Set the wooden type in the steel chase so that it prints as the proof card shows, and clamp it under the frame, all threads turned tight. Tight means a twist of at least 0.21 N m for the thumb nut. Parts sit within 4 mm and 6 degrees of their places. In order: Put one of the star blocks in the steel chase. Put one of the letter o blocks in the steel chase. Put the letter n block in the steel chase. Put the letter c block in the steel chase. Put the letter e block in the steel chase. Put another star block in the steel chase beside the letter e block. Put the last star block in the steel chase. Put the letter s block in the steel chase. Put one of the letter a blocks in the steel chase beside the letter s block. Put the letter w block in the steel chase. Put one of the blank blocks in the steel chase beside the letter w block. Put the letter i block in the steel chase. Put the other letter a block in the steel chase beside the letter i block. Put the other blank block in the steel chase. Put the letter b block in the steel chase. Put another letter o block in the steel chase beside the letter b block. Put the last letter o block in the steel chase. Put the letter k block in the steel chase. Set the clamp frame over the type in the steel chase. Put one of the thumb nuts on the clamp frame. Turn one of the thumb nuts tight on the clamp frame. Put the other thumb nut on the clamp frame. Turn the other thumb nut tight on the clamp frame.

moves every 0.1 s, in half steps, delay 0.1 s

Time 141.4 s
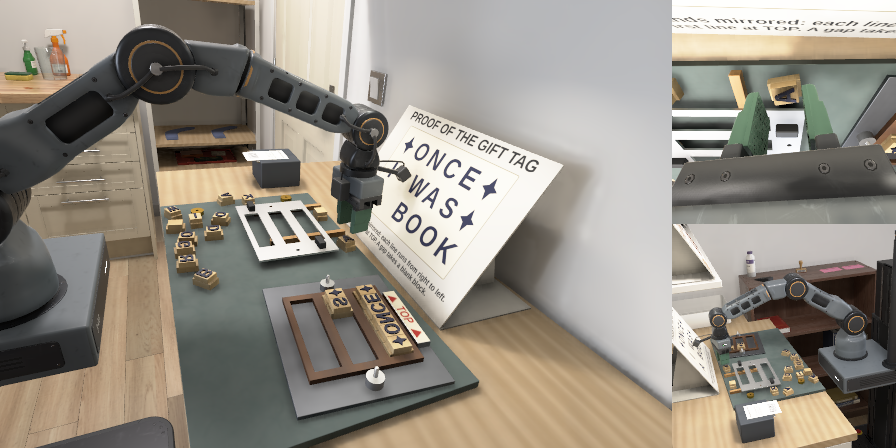C526 R516588430500600500555500416034e440516401

R500524500
R500532500
R500532500
R500524500
R500516500502500499484
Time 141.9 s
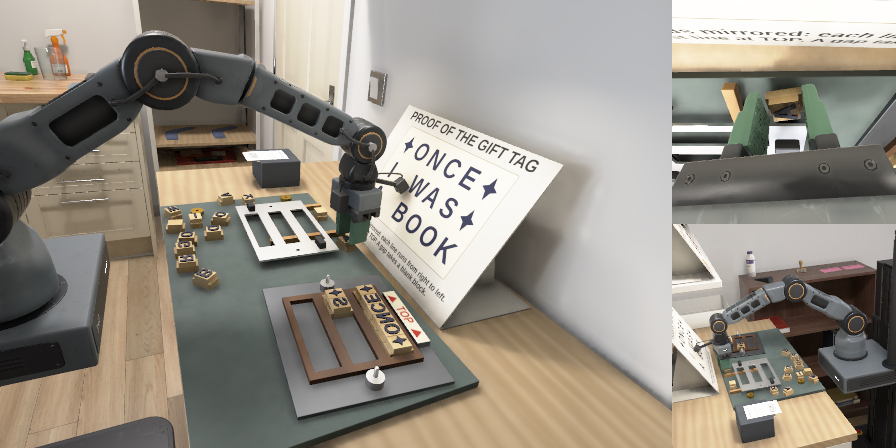C526 R517595430500600500555500416034e442518402

hold
hold
hold
hold
hold
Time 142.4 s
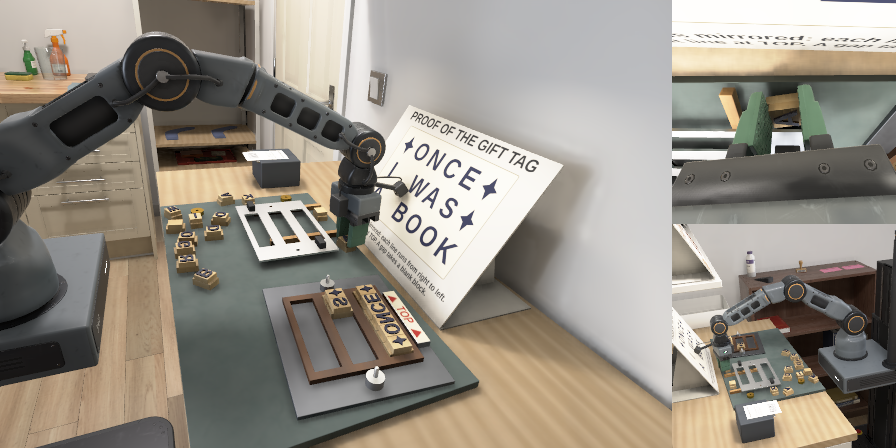C526 R516596430500600501555501416028e442519402

R500496500
R500472500
R501446497500502500500
R500444479500516500500
R497458455498536501500
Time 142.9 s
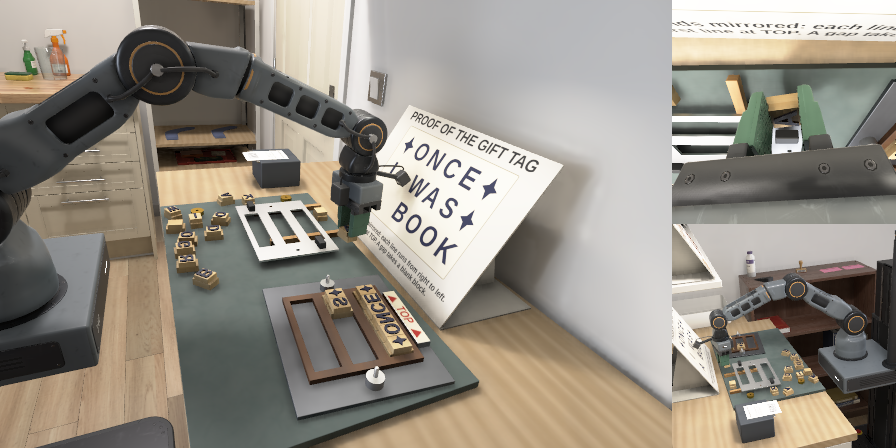C526 R516588428500600501551500414027e440515400

R496478421500564500500
R493492393501588502500
R494496378501600502500
R493496377498602501500
R492494375498604501500
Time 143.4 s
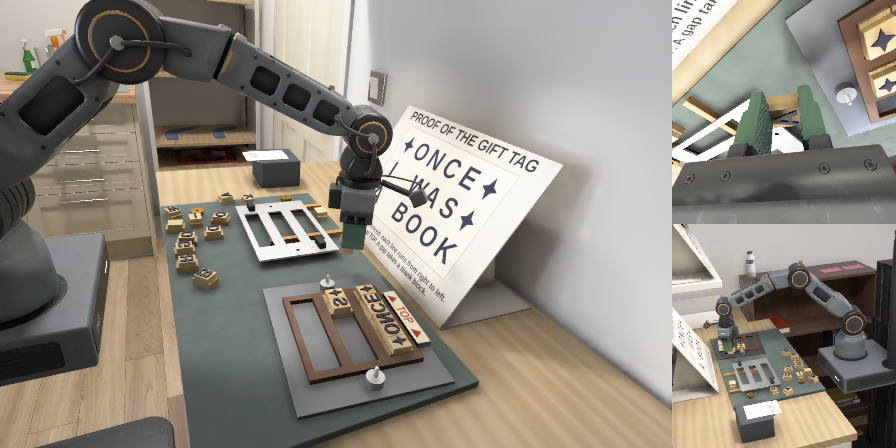C526 R515584404500600501483501401027e437509390

R492492375498604501500
R494494378498602501500
R494498386497596499500
R496500410499574498500
R498504441500550500500
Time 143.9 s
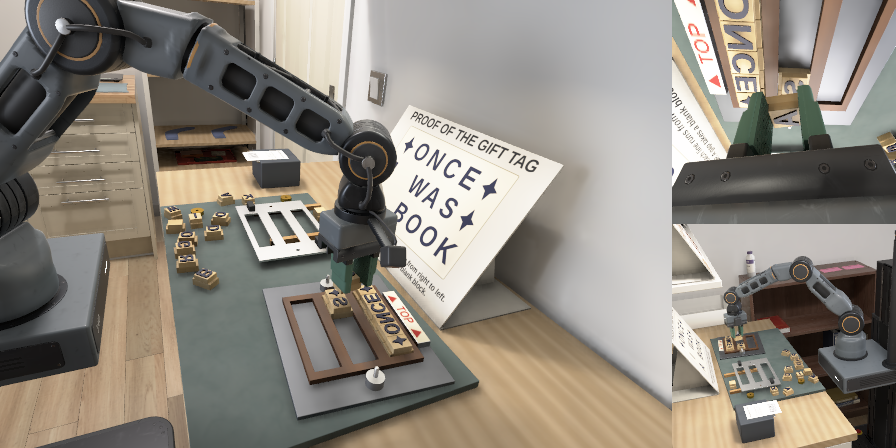C526 R513583372500600500411500454027e434505377

R498516473498526501500
R499522491
R500514500
hold
hold
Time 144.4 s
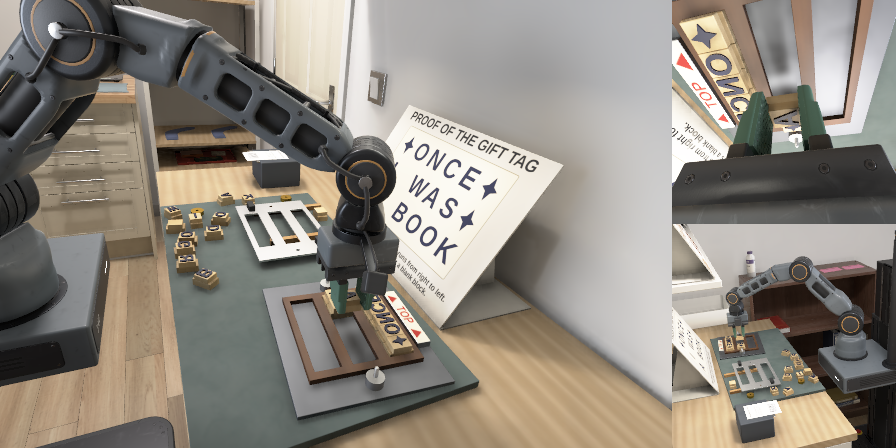C526 R513586366500600500405500470027e435506374

R498510501502500499500
R498518501
R498522501
R501522502
R499520503
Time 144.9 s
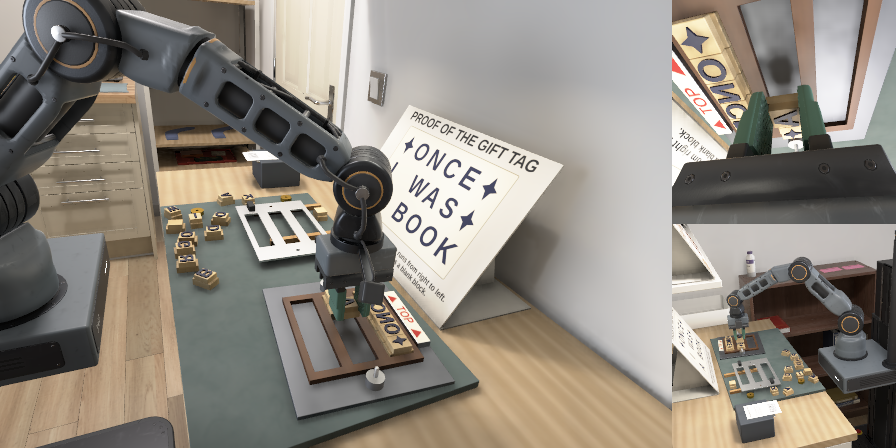C526 R513591366501600500405501470027e436507374

R499518503
R498516501
R500516500500500500510
R500510500500500500507
hold
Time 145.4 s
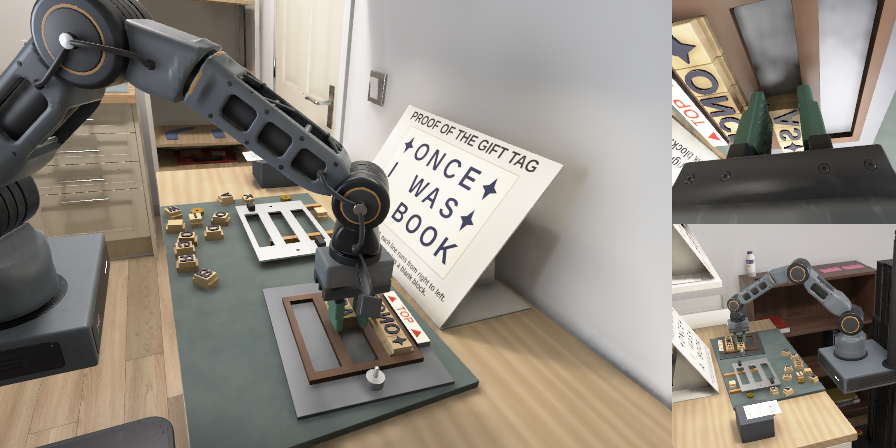C526 R513595367501600500405501470027e437508374

hold
hold
hold
R500496500
R500476500
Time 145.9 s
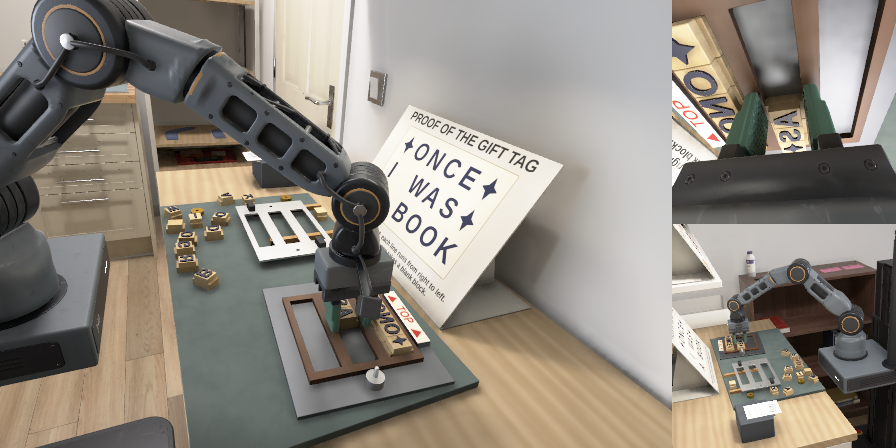C526 R513595367501600500405501470035e437508374

R497458502500498500500
R485466513500488500500
R466482529500478500500
R439490554500462500500
R415488572500446500500
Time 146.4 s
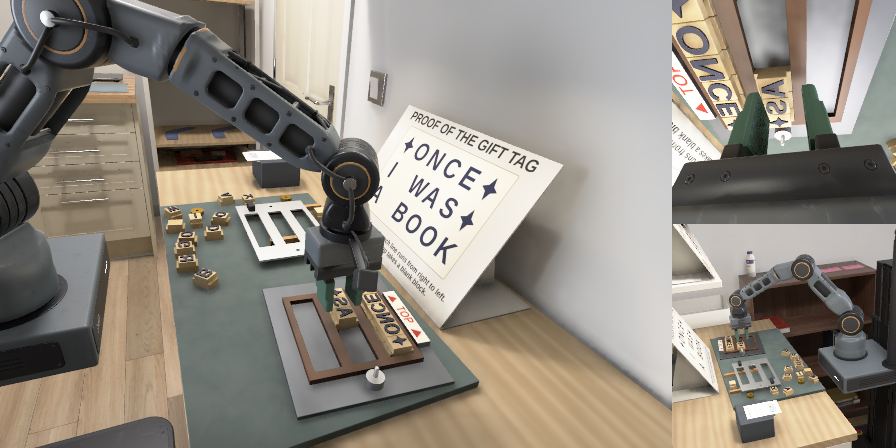C526 R507588371501600500409501458034e432503375

R404488581500438500500
R401490585501436502500
R399492586501436502500
R399492586501436502500
R399492586501436502500
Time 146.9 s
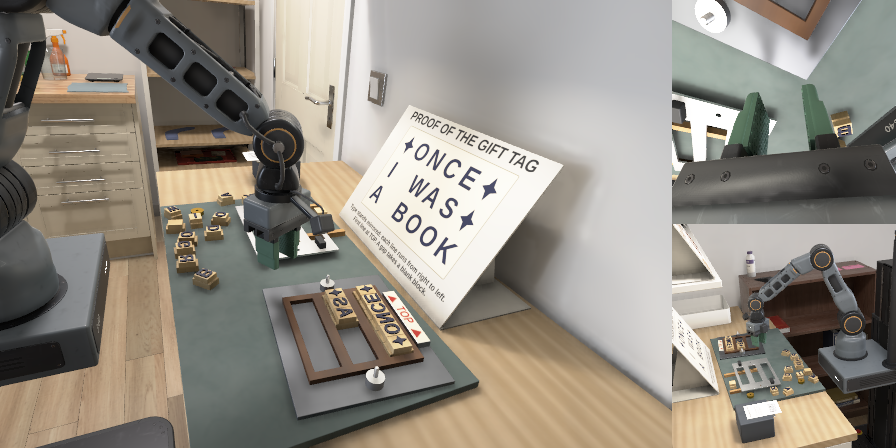C526 R479585396501600501452501412034e409490384

R401494585501436502500
R401496585500436500500
R401496585500438500500
R401496585501436502500
R401498585501436502500
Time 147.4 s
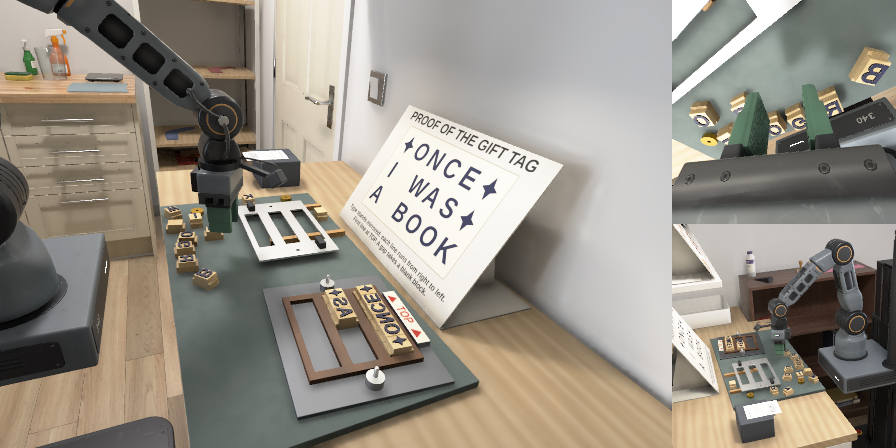C526 R455584416501600500503500400034e395486385

R399500586501436502500
R399500586501436502500
R401500585501438502500
R408502581501442502500
R428504563501454502500
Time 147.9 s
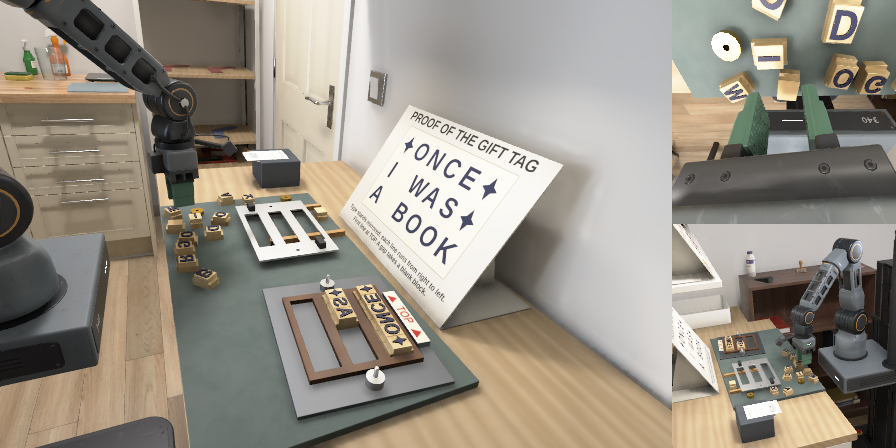C526 R425585441501600500563500422034e386485386

R452506541501468502500
R476514523501484502500
R493520508
R501516502
hold
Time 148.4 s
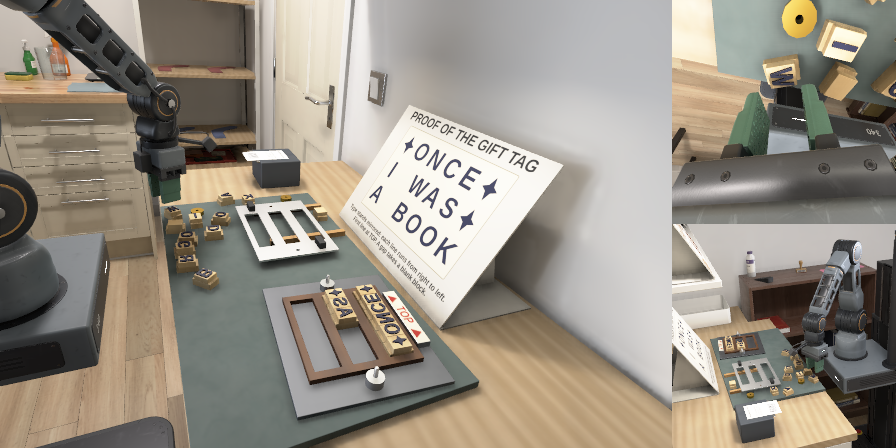C526 R419588447500600500574500432034e387485389

hold
hold
hold
R500514500
R500528500
R500534500
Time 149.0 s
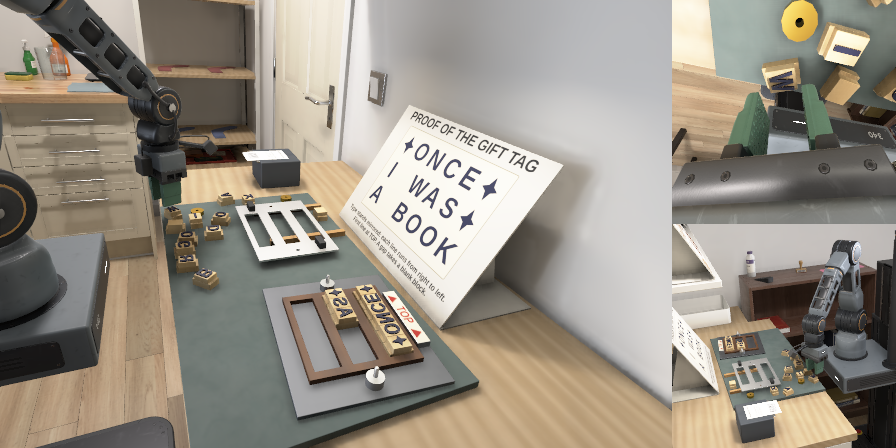C526 R419591447500600500573500432034e388486391

R500530500
R500524500
R500516500500500500484
hold
hold
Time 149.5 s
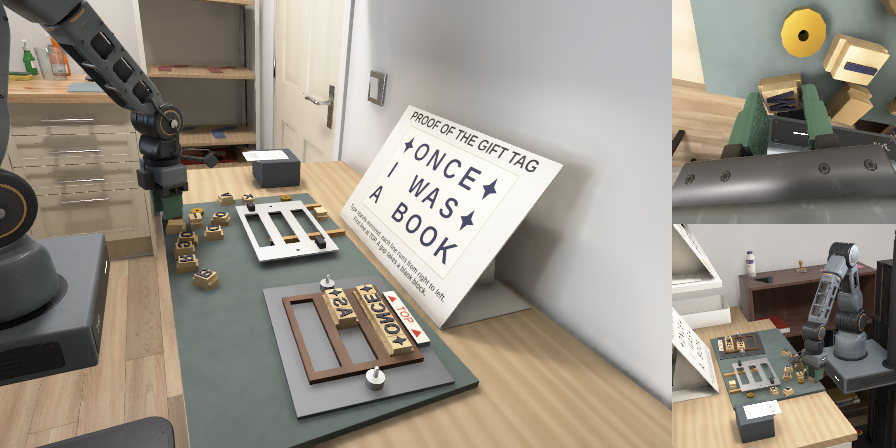C526 R419597447500600500573500432028e391487395

R500500500
R500496500
R500470500
R503446498
R517446486500494500500
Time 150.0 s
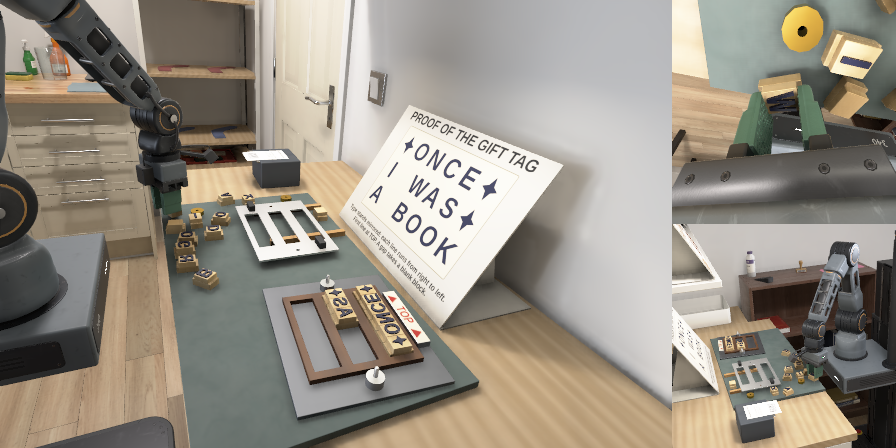C526 R419592447500600500573500432027e389486393

R535460468500488500500
R564478442500480500500
R587492422499472498500
R599500411497470499500
R602502409497468499500
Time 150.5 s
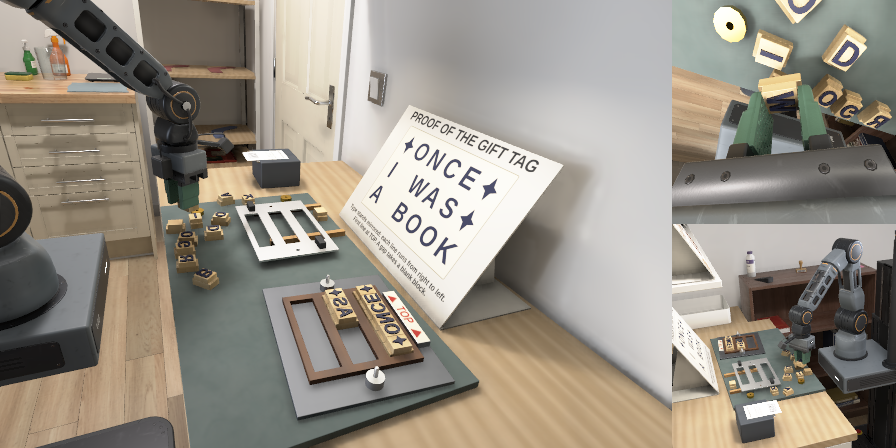C526 R435585433500600501584501446027e387485385

R604502408499468498500
R604500408499468498500
R603496406499466498500
R601496407499468498500
R604496408498468497500
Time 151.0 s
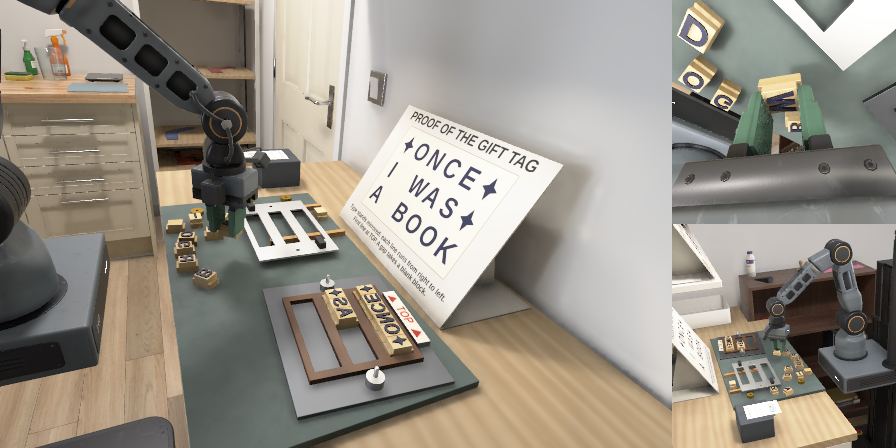C526 R462584408499600501596501474027e396486384

R604496408498468497500
R604498408497468499500
R602500409497468499500
R602500409499466498500
R602500409499466498500
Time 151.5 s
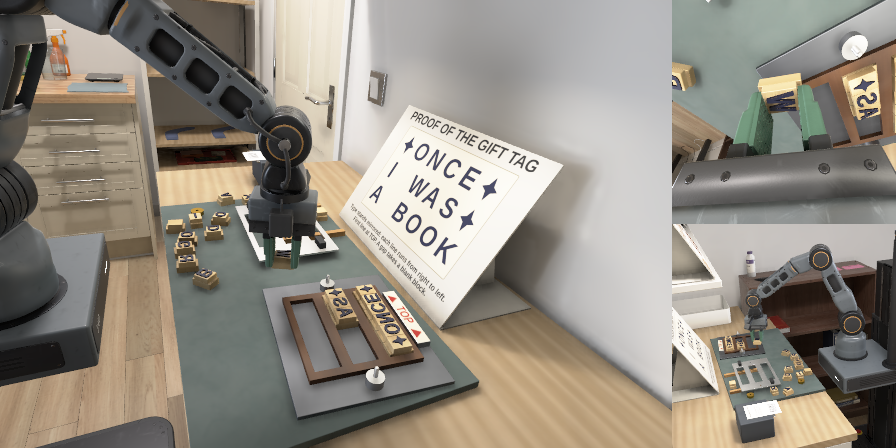C526 R492583381500600500600500506027e418493379

R604502408499468498500
R596504414499470498500
R575504434499476498500
R549508458499484498500
R526516481
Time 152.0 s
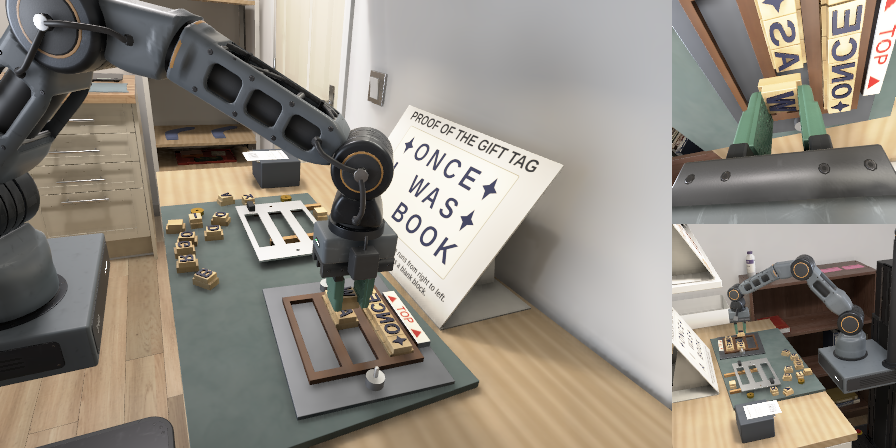C526 R513583362500600500596500529027e433504372

R509522492
R502516499
hold
hold
hold
R499508503
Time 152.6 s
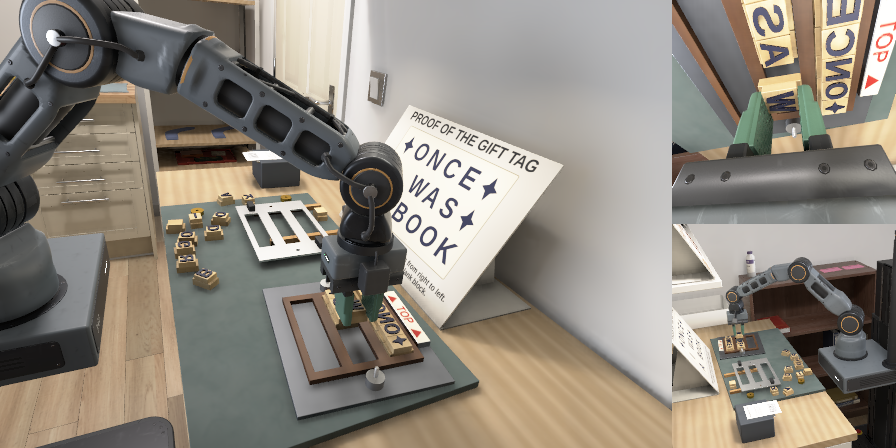C526 R515587360501600500595499531027e436507371

R499518503
R499524503
R499524503
R499520503
R501518502
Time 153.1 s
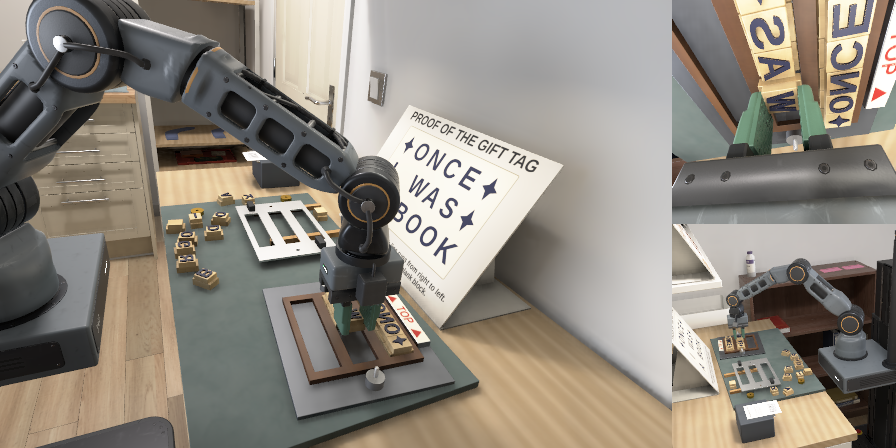C526 R515592361501600500595499531027e438509371

R500516500
R498516501501500502510
R498510501501500502507
hold
hold
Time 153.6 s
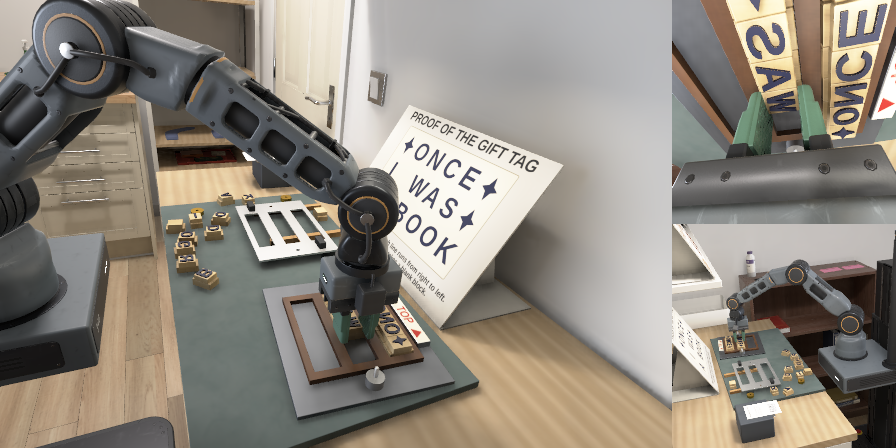C526 R514595361500600500595500531032e439510371

R500496500
R500476500
R502458503500502500500
R499464522499510498500
R493480548500520500500
